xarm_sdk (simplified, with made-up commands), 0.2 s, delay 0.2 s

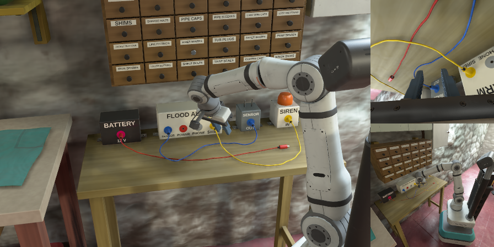R 522 -76 91, 8 -53 -84, 99 15 -1, 32. Base. Camera -293 785 694, 69 -58 -44, -66 -75 -3
arm.set_servo_cartesian([522.2, -76.1, 90.8, -179.5, 32.7, 99.1])
arm.set_gripper_position(250)
base.move(0.0, 0.0, 0.0)

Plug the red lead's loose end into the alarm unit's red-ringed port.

arm.set_servo_cartesian([456.2, -155.6, 81.1, -179.9, 33.6, 85.6])
